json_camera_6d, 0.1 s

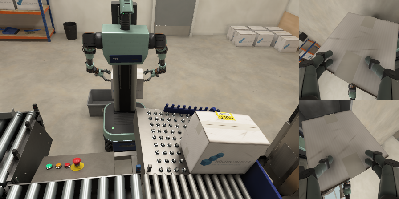R -423 -240 2155, 65 27 71, -13 -88 46, 79, tips 0 -49 146, 12 47 147, -12 48 146. L -50 -244 2207, -78 28 56, -3 88 -48, 79, tips 0 49 145, 12 -48 146, -12 -48 146. Camera 1613, 7 -78 -62
{"right": {"position": [-0.423, -0.240, 2.155], "rotation": [-0.750, 0.388, 0.536, -0.130, -0.881, 0.456], "gripper": 0.079, "thumb": [0.000, -0.049, 0.146], "index": [0.012, 0.047, 0.147], "middle": [-0.012, 0.048, 0.146]}, "left": {"position": [-0.050, -0.244, 2.207], "rotation": [0.629, 0.384, 0.675, -0.026, 0.879, -0.476], "gripper": 0.079, "thumb": [0.000, 0.049, 0.145], "index": [0.012, -0.048, 0.146], "middle": [-0.012, -0.048, 0.146]}}

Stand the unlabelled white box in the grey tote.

{"right": {"position": [-0.446, -0.240, 2.155], "rotation": [-0.765, 0.383, 0.518, -0.137, -0.883, 0.449], "gripper": 0.078, "thumb": [0.000, -0.048, 0.146], "index": [0.012, 0.047, 0.146], "middle": [-0.012, 0.048, 0.147]}, "left": {"position": [-0.107, -0.244, 2.205], "rotation": [0.605, 0.393, 0.692, -0.025, 0.879, -0.477], "gripper": 0.064, "thumb": [0.000, 0.046, 0.146], "index": [0.012, -0.047, 0.146], "middle": [-0.012, -0.044, 0.147]}}
